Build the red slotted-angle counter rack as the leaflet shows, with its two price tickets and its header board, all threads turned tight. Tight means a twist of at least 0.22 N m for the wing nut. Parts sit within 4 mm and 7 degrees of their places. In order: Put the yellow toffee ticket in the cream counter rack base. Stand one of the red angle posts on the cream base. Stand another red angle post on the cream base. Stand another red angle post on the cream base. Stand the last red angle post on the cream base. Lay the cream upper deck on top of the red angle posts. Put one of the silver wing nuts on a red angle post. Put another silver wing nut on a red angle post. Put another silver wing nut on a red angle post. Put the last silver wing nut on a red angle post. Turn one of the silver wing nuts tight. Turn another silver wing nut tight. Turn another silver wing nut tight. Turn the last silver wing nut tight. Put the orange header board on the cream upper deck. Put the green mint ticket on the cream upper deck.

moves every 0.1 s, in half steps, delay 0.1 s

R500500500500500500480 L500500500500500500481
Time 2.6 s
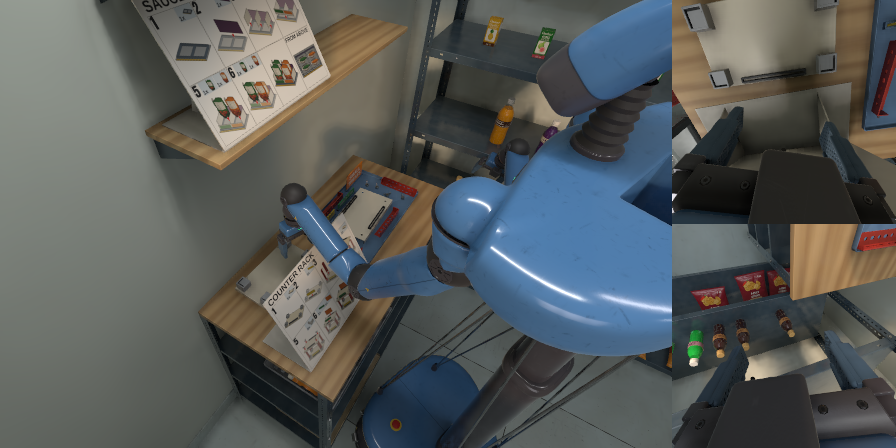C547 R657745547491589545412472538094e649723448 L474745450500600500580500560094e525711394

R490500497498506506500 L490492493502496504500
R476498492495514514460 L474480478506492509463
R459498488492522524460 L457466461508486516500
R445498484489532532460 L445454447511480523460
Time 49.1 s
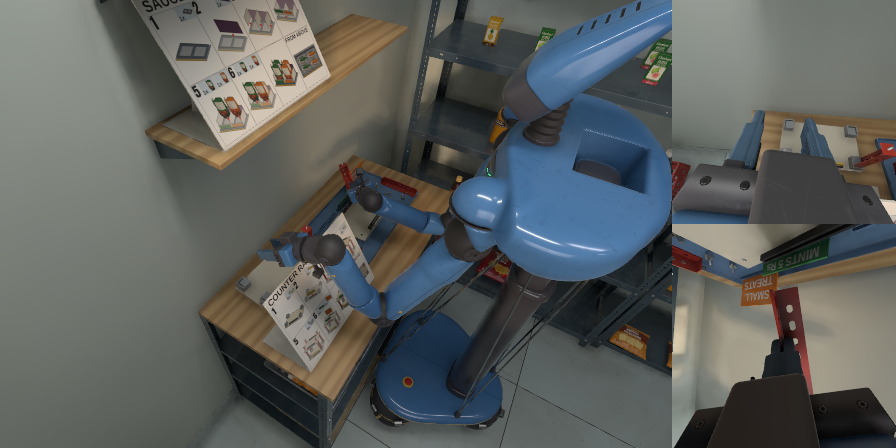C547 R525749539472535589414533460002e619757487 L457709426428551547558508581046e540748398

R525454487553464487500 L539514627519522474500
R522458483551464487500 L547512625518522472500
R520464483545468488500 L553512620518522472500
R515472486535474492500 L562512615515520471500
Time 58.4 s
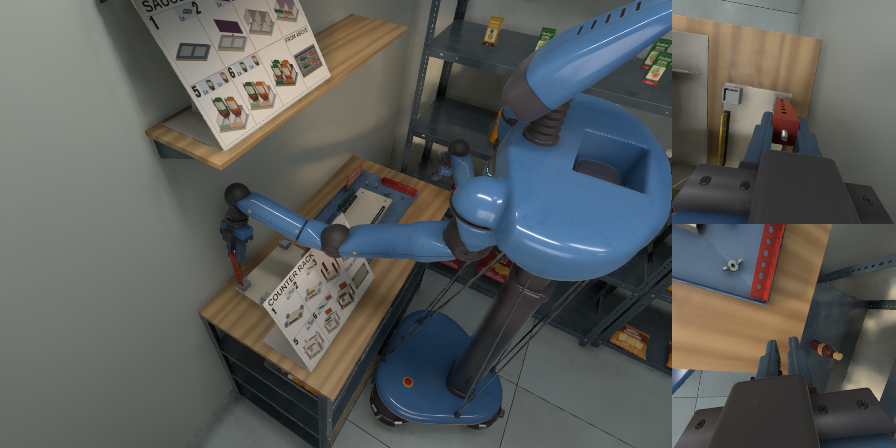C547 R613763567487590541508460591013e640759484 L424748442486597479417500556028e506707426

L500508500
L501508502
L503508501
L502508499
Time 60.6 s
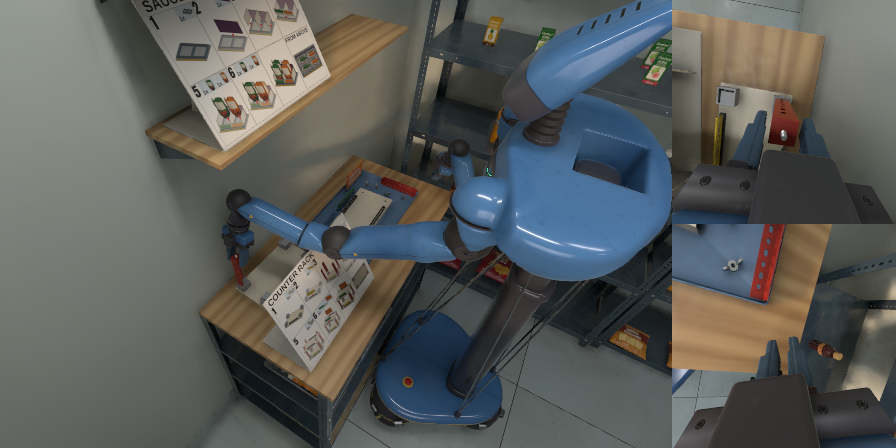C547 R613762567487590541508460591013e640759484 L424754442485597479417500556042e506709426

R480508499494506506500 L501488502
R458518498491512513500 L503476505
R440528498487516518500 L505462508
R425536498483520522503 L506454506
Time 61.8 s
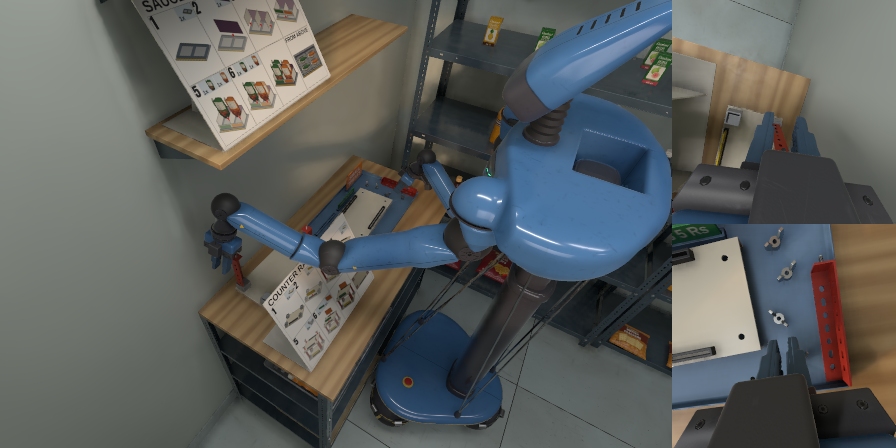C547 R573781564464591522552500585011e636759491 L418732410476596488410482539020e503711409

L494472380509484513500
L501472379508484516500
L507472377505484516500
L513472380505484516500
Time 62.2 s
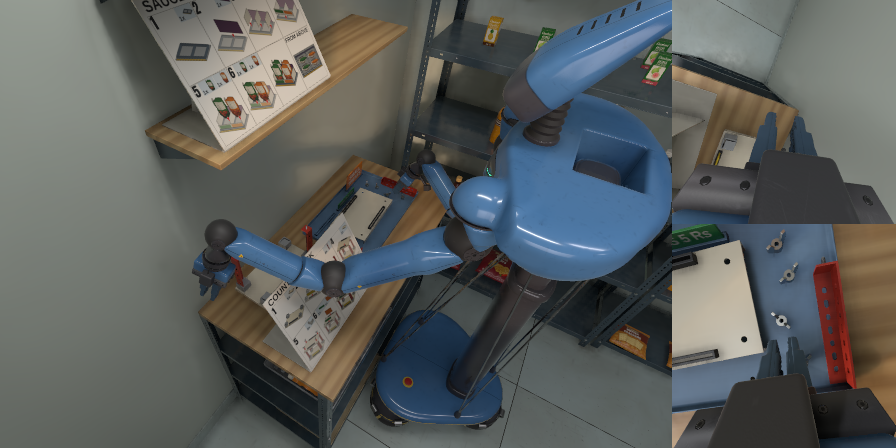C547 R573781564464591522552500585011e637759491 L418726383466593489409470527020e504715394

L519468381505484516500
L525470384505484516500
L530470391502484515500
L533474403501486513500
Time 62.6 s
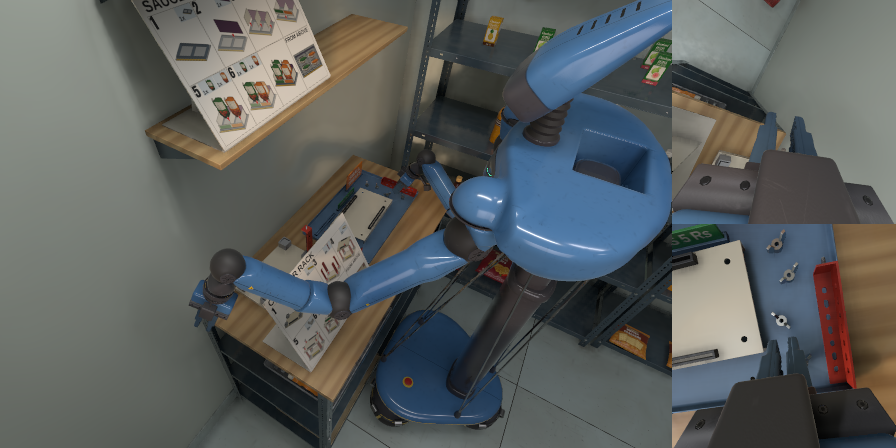C547 R573781564464591522552500585011e637759491 L424719359456589488410458515020e508719381

L528478425500490512500
L522484445500492507500
L513492473499496503500
hold
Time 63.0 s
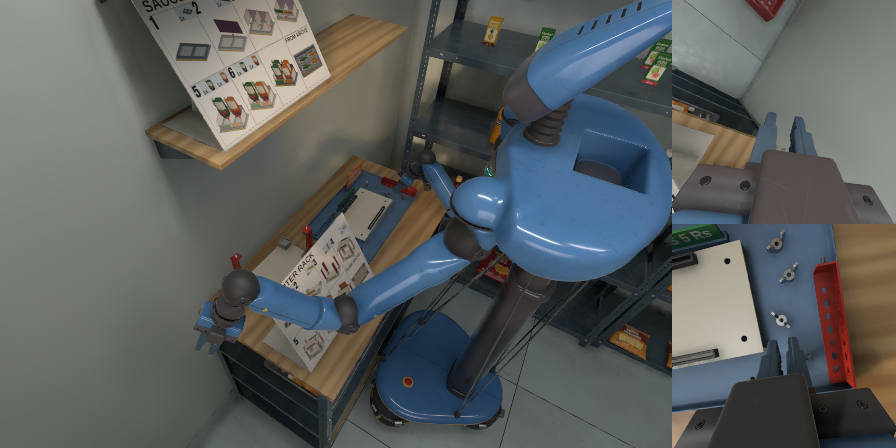C547 R573780564464591523552500585011e637759491 L428717349453587486412454511020e511721374

hold
L498500501
hold
R502496499 L500496500
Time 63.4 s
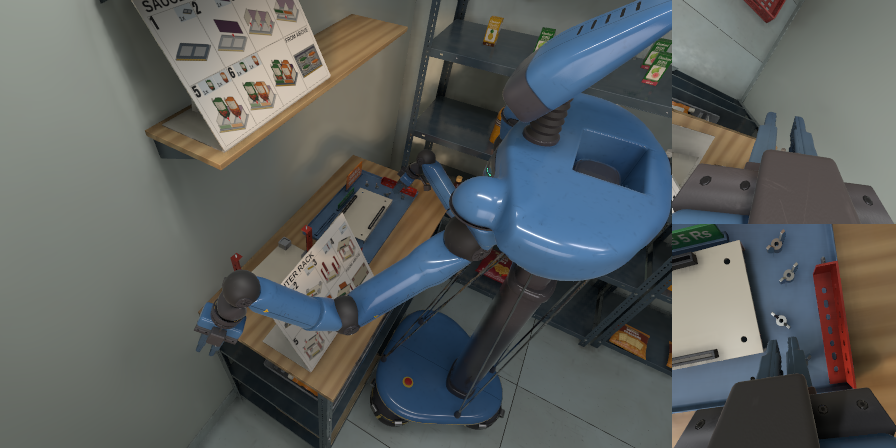C547 R573781564464591522552500585011e637759491 L428717349453587486412454511020e511721374

R500484500e500484500 L500484500e501486502
R500468500e498466501 L500468500e503468501
R500454500e499456503 L502454499e500458500
R502448499e496458505 L503446501e497454499
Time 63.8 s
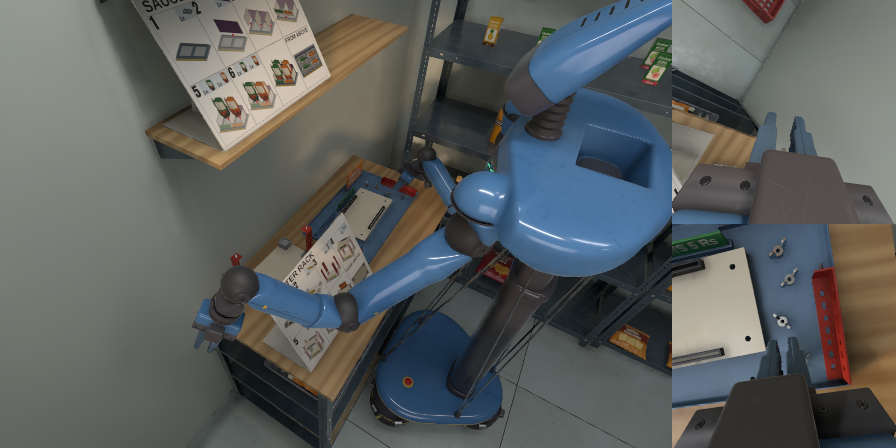C547 R573773564464591522552500585011e636753491 L428709349453587486412454511020e511714374

R500452500e498460504 L500450500e497456499
R500458500e498460501 L500458500e500460500
R500462500e500460500 L500462500e503462501
R500462500e500460500 L500462500e503462501
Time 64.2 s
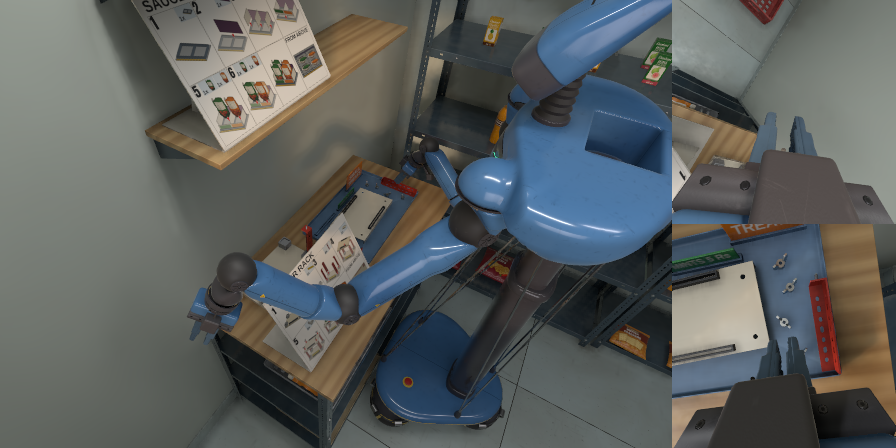C547 R573763564464591522552500585011e636744492 L428699349453587486412454511020e511705374

R501464502e500460500 L500462500e503464501
R501472502e502460496 L500470500e506468501
R500486500e502474496 Le506482501
hold
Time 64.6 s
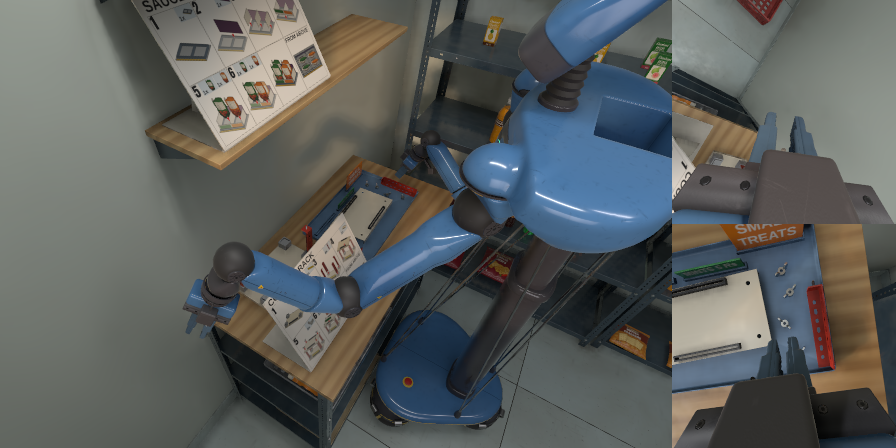C547 R573759564464591522552500585011e637736491 L428695349453587486412454511020e511698374

hold
hold
hold
hold
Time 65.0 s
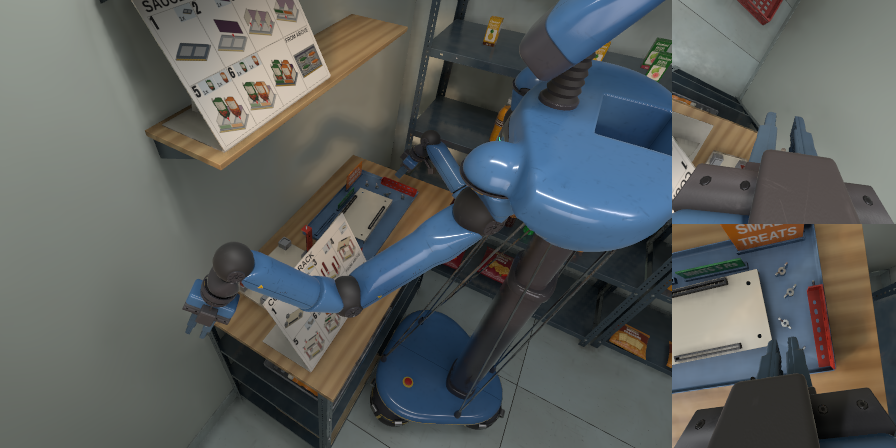C547 R573759564464591522552500585011e637736491 L428695349453587486412454511020e511698374

B500492500
B499479500
B498466500
B497460500
B497461499
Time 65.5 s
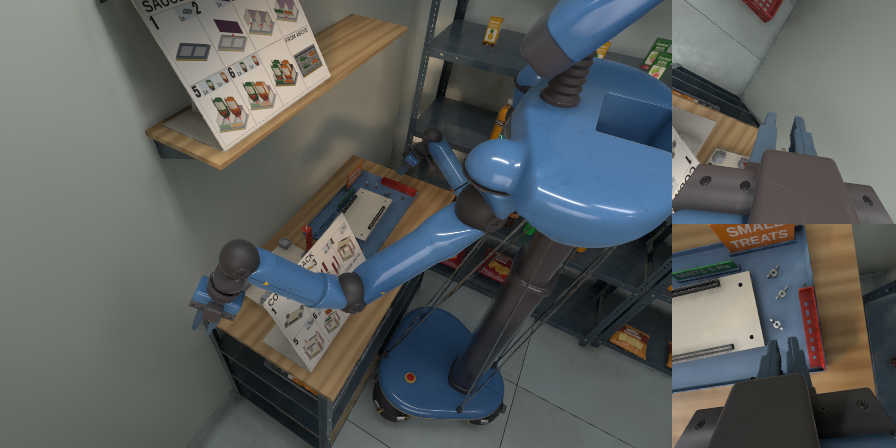C547 R580758574464591523552499585011e644736501 L435695359453587486412454511020e519698385

R505500504498500501500 B498471499
B499486500
hold
hold
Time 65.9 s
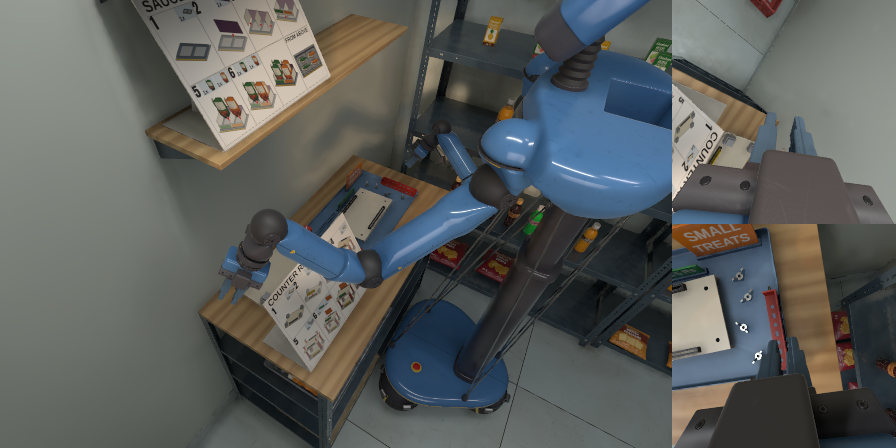C547 R586759583463591522552501585011e649736508 L441693368452587485412454511020e523698392

hold
hold
hold
hold
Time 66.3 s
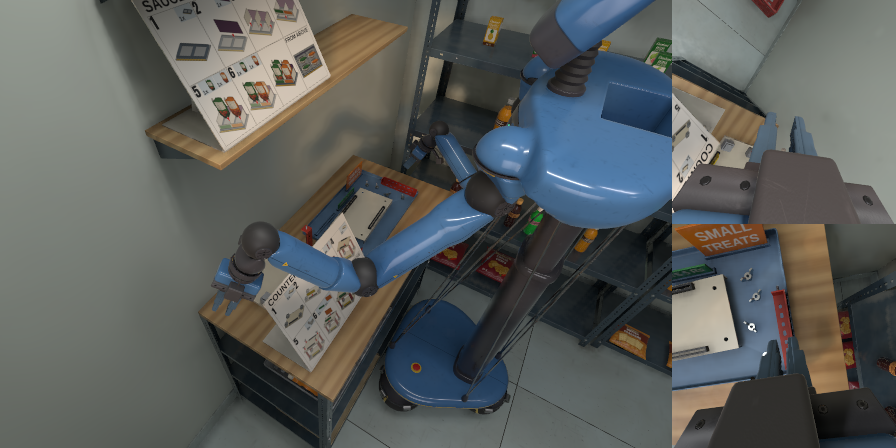C547 R585758581464591522552500585011e648736508 L440695365453587486412454511020e523698391

hold
hold
hold
R498516497 L498502497 B500500500
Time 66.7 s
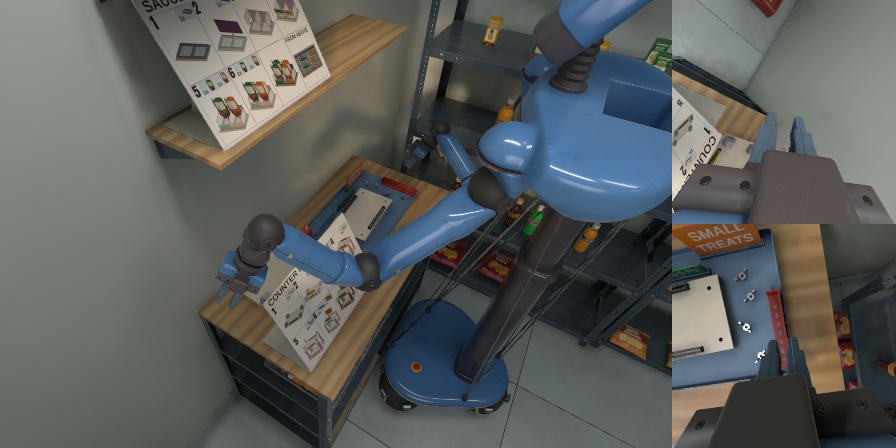C547 R585758581464591522552500585011e649736508 L440694366453587486412454511020e523698391

R499538503
R500556504
R499564503
R499566498
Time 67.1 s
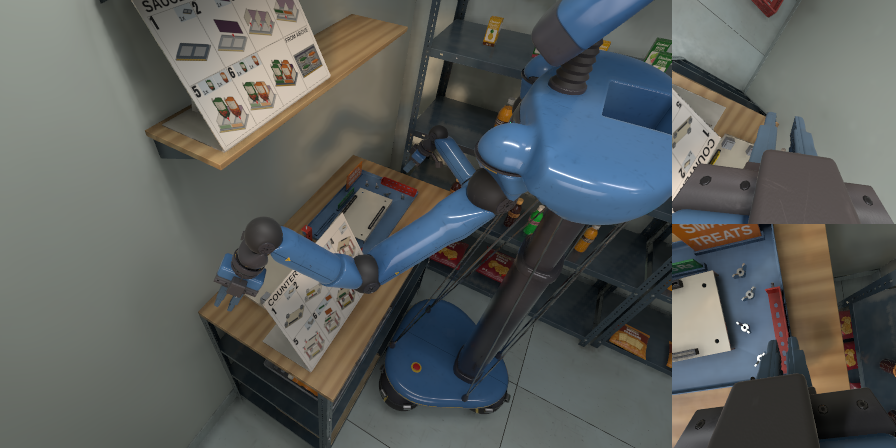C547 R585770582464591522553500585011e651736505 L440694367453587486412454511020e523698391

R500560496
R500546496
R501530497
R502516499
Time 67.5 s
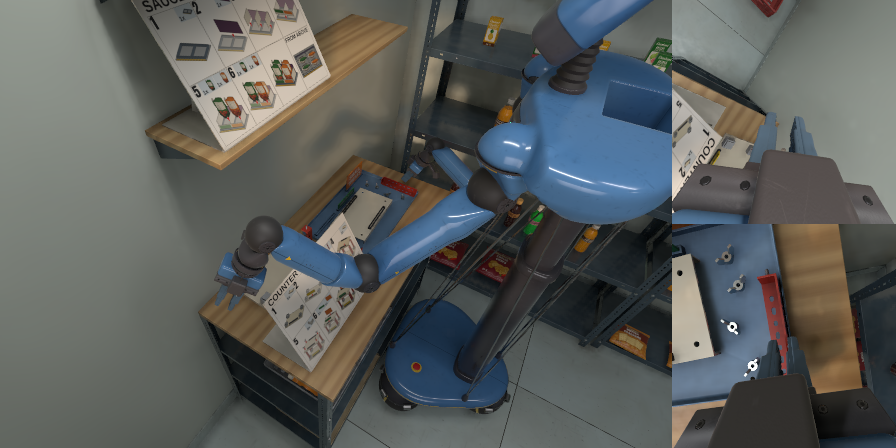C547 R585780581464591522552500585011e652736503 L440695366453587486412454511020e523698391

hold
hold
hold
R501506502
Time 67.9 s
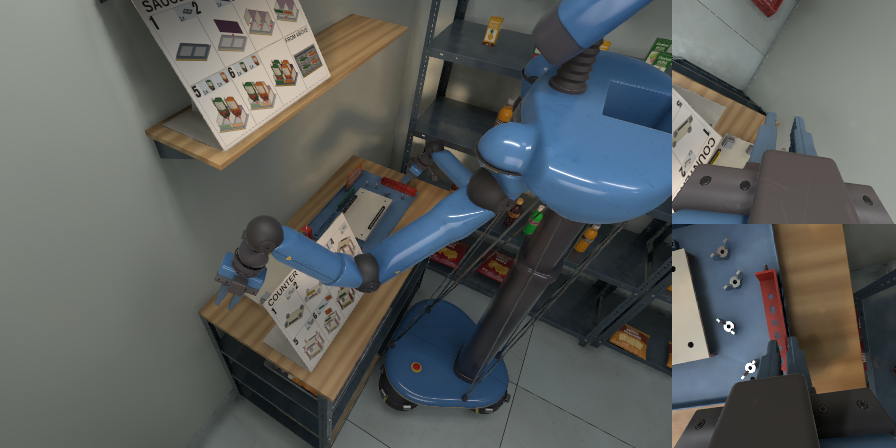C547 R585781581464591522553500585011e652736503 L440694366453587486412454511020e523698391

R503516505
R503522505
R501522502
R500518500
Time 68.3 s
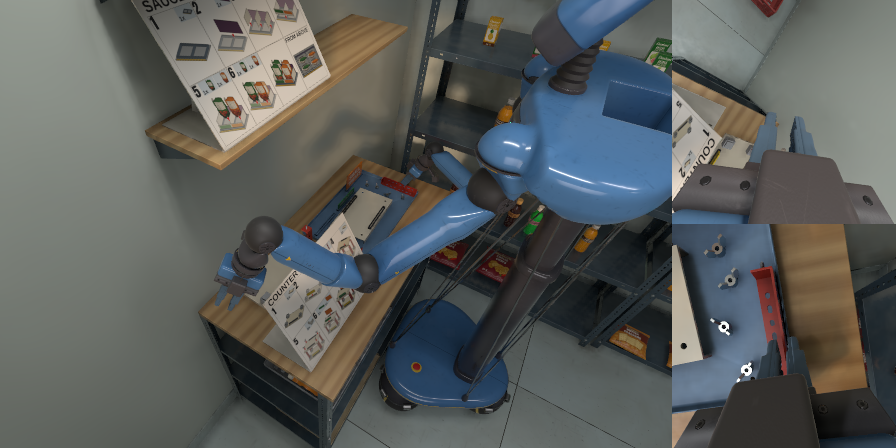C547 R585785582464591522553500585011e652736503 L440694366453587486412454511020e523698391

R502516499
hold
R500502500
hold
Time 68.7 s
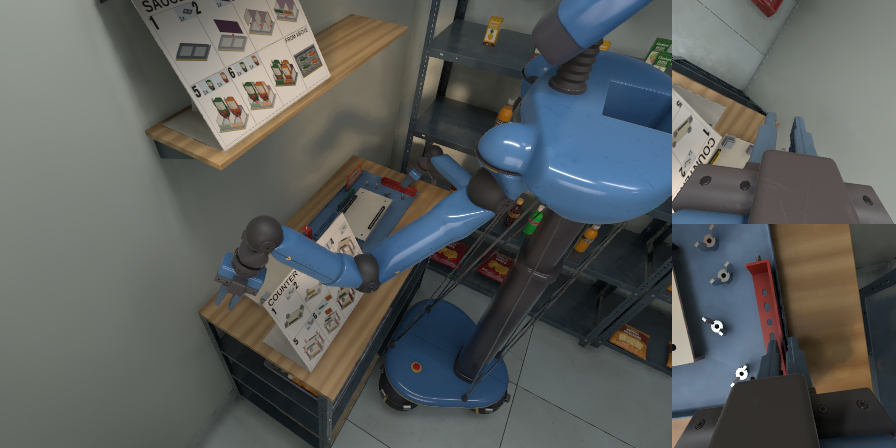C547 R585787582464591522553500585011e652736503 L440694366453587486412454511020e523698391

R500500500500502500489
hold
hold
hold
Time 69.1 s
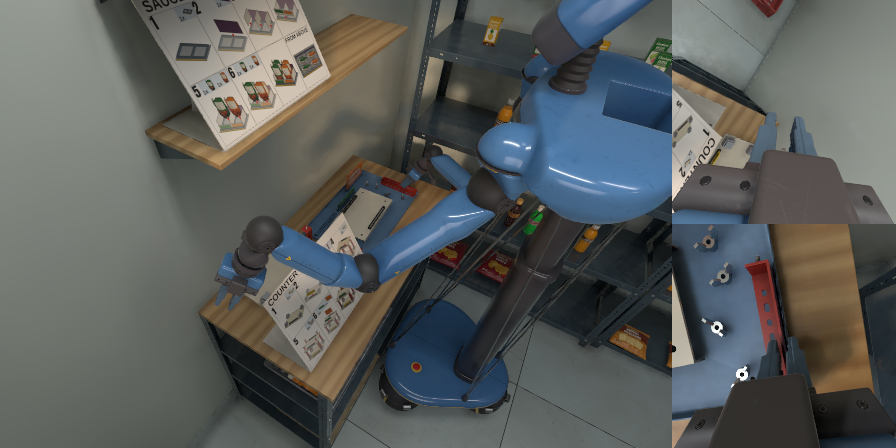C547 R585787582464591523553500585003e652736503 L440694366453587486412454511020e523698391

hold
hold
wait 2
R500486500 L498504523500506500506
R500474500500498500500 L494508549503514501513
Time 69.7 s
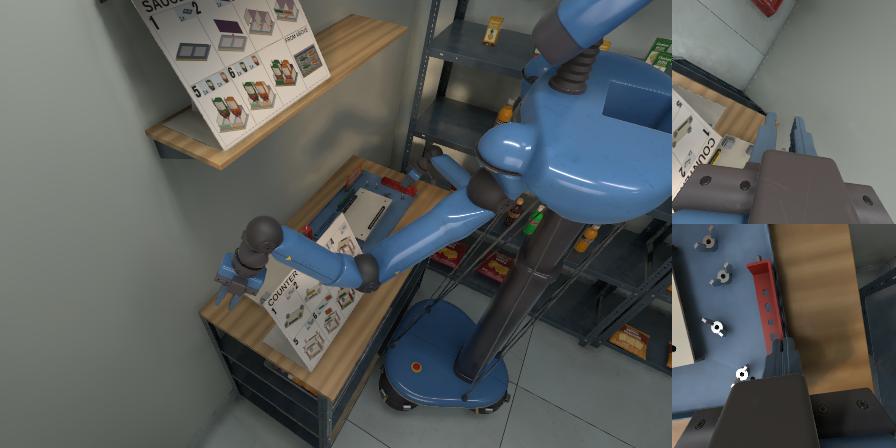C547 R585786581464591522553500585002e652736503 L440695368452587487412454513020e523699392

R493462497501496502500 L494514575504522500500
R487454491498492504500 L495516596504528500519
R474452481494480509500 L499518613506534501500
R456458469491468515500 L504520621506536501508
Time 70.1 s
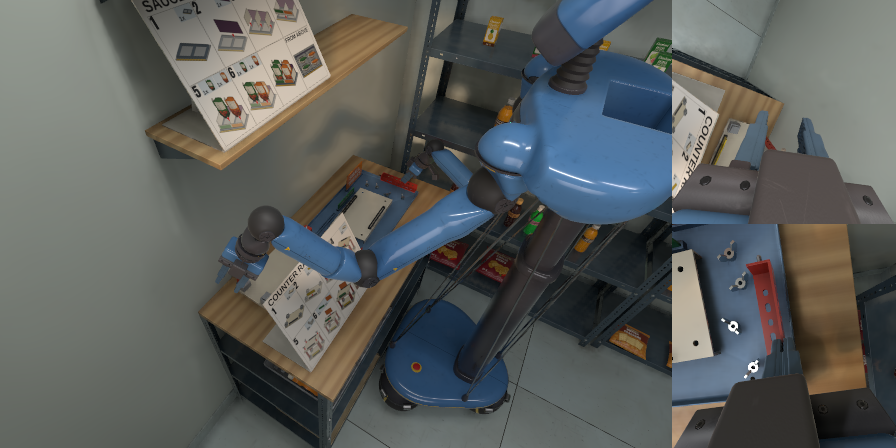C547 R582777579460590518546503589002e651736504 L438698388451587500417453529039e524702399

R438466455486456523500 L511518624506536501500
R426468443485446529500 L516518625507538500500
R421470439484442531500 L522518624507538500500
R421470437483440532500 L527518620508538502500
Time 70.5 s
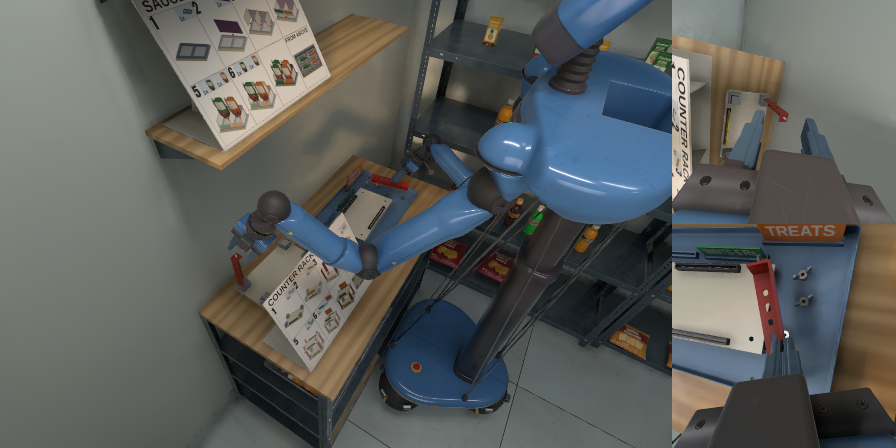C547 R565770566440579485502520598002e647736510 L443703419453586519430451551046e527707409

R423470435483438532500 L535518620508538502500
R425468434483438532500 L541516619506538501500
R426468436483438532500 L547514617506538501500
R428468437483438532500 L552512614507538500500
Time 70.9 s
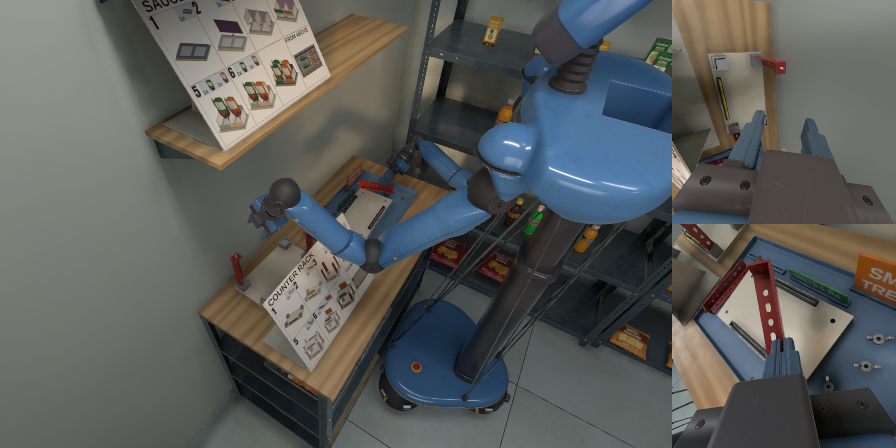C547 R550764554439562451458526587002e637734521 L450706442459585534445448565046e532712418

R431468437483440532500 L560514611507540500500
R433470441484442531500 L566512607507540500500
R442472447485448529500 L573510603510540501500
R452474455486456523500 L578510600510540501500
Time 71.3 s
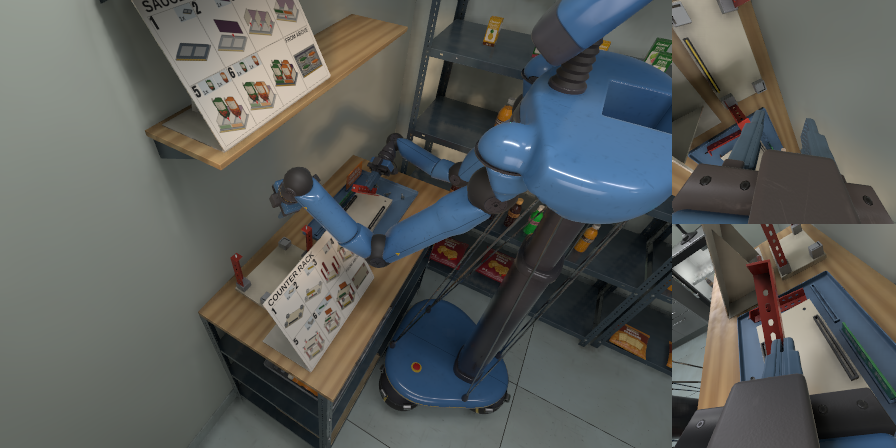C547 R535757540458540419417520553002e621727533 L467709469473582551470443576046e538716425

R465478463489466519500 L582510595508540502500
R477482475493476514500 L586512590507540500500
R490490488497488507500 L588520586509536499500
L590528580509534499500
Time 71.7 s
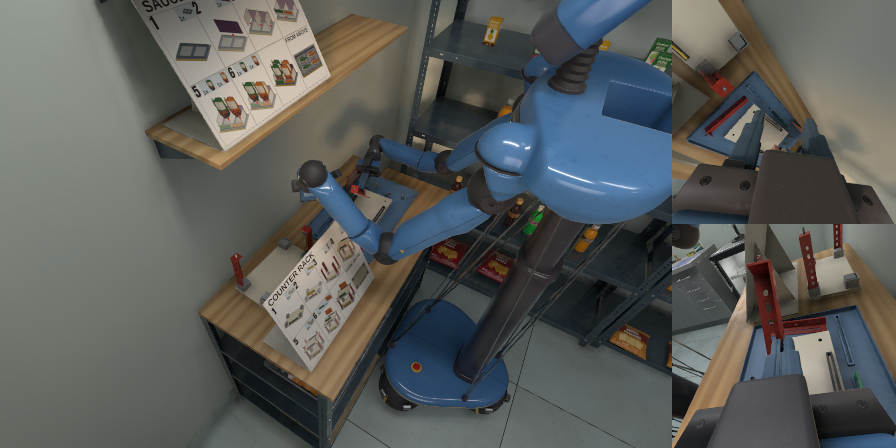C547 R530755535468533412409515539002e611720537 L486714489488578561492438578046e546721431

L591538575507532500500
L590544570507528500500
L592550565509524499500
L591554560508524497500
